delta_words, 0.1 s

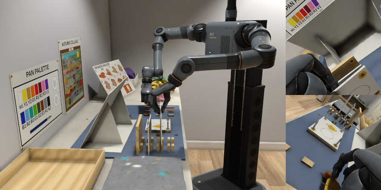R 25 493 1627, 0 100 0, -15 0 -99, 19, tips 17 21 108, 26 68 109, 6 44 73, -13 40 65. L 69 370 1141, 0 100 0, 100 0 -10, 0, tips 16 -39 123, 24 -54 124, 6 -53 124, -13 -53 121. Base. Camera 557, -1 26 97, 100 2 0

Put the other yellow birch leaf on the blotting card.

R right 11 up 25 near 49 tipaway 0 close 1t500501500i500498499m500500500r500500500 L near 1t506466481i498519490m500511494r500505498 B500500500
